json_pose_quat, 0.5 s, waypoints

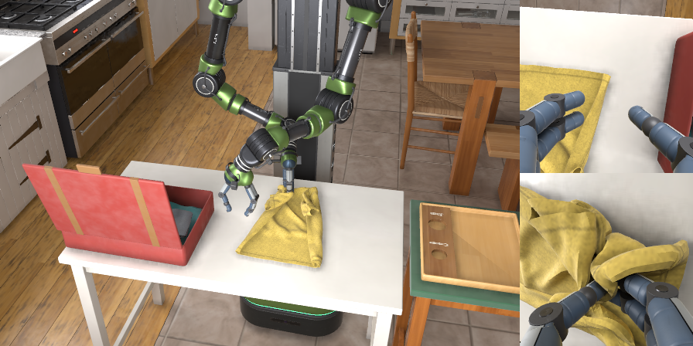R 250 7 35, 46 11 -88, -85 -22 -47, 0, tips 0 -4 145, 12 3 146, -12 4 148. L 550 -95 167, 18 0 -98, -1 -100 0, 44, tips 0 31 146, 12 -30 147, -12 -30 146. Base. Camera 1870 318 1232, -80 -21 -56, -24 97 -1
{"right": {"position": [0.250, 0.007, 0.035], "rotation": [0.190, -0.767, 0.595, -0.151], "gripper": 0.000, "thumb": [0.000, -0.004, 0.145], "index": [0.012, 0.003, 0.146], "middle": [-0.012, 0.004, 0.148]}, "left": {"position": [0.550, -0.095, 0.167], "rotation": [0.002, -0.996, 0.003, -0.089], "gripper": 0.044, "thumb": [0.000, 0.031, 0.146], "index": [0.012, -0.030, 0.147], "middle": [-0.012, -0.030, 0.146]}, "base": [0.000, 0.000, 0.000]}

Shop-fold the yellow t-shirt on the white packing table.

{"right": {"position": [0.248, 0.007, 0.036], "rotation": [0.189, -0.767, 0.594, -0.151], "thumb": [0.000, 0.026, 0.125], "index": [0.012, -0.020, 0.132], "middle": [-0.012, -0.024, 0.131]}, "left": {"position": [0.550, -0.095, 0.111], "rotation": [0.001, -0.996, 0.005, -0.087], "thumb": [0.000, 0.030, 0.146]}}
